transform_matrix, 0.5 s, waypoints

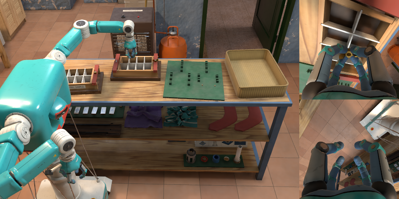R 298 -402 213, 0 0 -100, 0 100 0, 34, tips 0 -24 123, 24 0 123, 0 24 123, -24 0 123. L 421 610 136, -1 0 -100, -89 46 1, 11, tips 0 12 122, 13 0 122, 0 -12 122, -12 0 122. Base. Camera 676 -1108 1240, -6 75 -65, 100 5 -4
right matrix: -1.000 0.002 0.000 0.298 0.002 1.000 0.000 -0.402 0.000 0.000 -1.000 0.213; gripper: 0.034; thumb: 0.000 -0.024 0.123; index: 0.024 0.000 0.123; middle: 0.000 0.024 0.123; ring: -0.024 0.000 0.123
left matrix: -0.456 -0.890 -0.008 0.421 -0.890 0.456 0.004 0.610 0.000 0.009 -1.000 0.136; gripper: 0.011; thumb: 0.000 0.012 0.122; index: 0.013 0.000 0.122; middle: 0.000 -0.012 0.122; ring: -0.012 0.000 0.122
base: 0.000 0.000 0.000

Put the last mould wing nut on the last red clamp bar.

right gripper: 0.035; ring: -0.025 0.000 0.123
left matrix: -0.456 -0.890 -0.009 0.421 -0.890 0.456 0.004 0.610 0.000 0.010 -1.000 0.136; gripper: 0.000; thumb: 0.001 0.002 0.116; index: -0.003 0.000 0.113; middle: 0.003 0.003 0.114; ring: 0.001 0.000 0.115
base: -0.092 0.000 0.001
